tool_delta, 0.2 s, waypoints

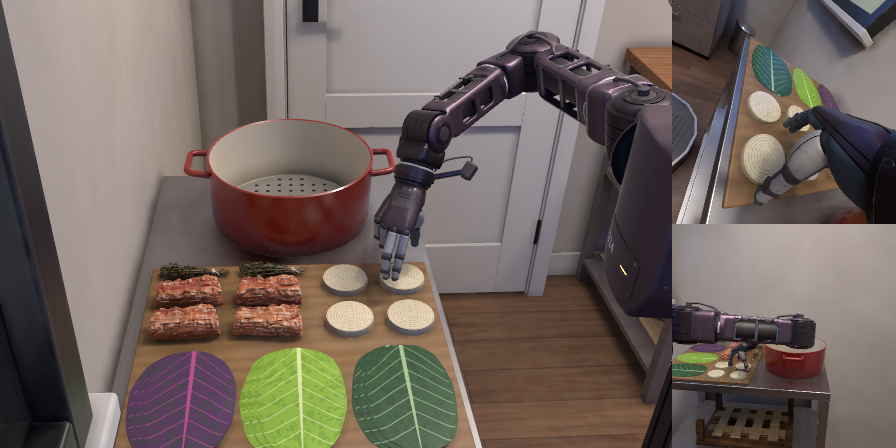R 120 703 984, 0 100 0, -45 0 -89, 81, tips 13 -11 103, 20 89 104, 5 90 105, -8 34 55, -18 33 50. Base. Camera 763, 1 55 84, 100 -2 0

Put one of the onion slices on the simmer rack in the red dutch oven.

R501500502500500500500t500500500i500500500m500500500r500500500l501500501 B500500500
